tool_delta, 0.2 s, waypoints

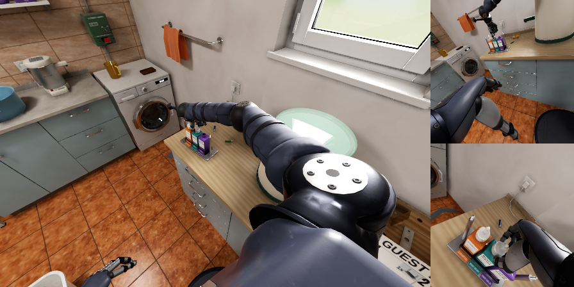R -104 619 694, -6 100 3, 47 0 88, 21, tips 15 21 124, 15 70 125, 6 44 69, -10 41 62, -21 40 56. L -262 629 18, 33 94 7, -7 10 -99, 96, tips 15 12 123, 21 -106 124, 4 -106 125, -13 -107 122, -28 -104 102. Base. Head -44 47. Camera 776, 0 73 68, 100 0 0

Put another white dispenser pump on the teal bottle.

R500500500500500500499t488501500i512499500m500500499r500500500l500500500 L500500500 B500500500
